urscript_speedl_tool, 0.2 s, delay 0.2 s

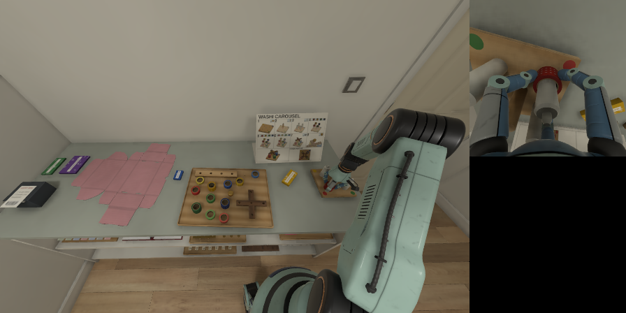R 506 720 444, 0 100 -1, -97 0 24, 39, tips 0 -27 146, 24 13 146, -25 14 146. Base. Head -8 48. Camera 766, 0 74 67, 100 0 0

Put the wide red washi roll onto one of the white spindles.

speedl(in_tool([0.000, 0.000, -0.041, 0.00, 0.00, 0.00]), a=5)
rq_move(175)
set_thumb([0.000, -0.033, 0.006])
set_index([0.036, 0.021, 0.006])
set_middle([-0.032, 0.026, 0.007])
set_base([0.000, 0.000, 0.00])
set_head([0.00, 0.00])
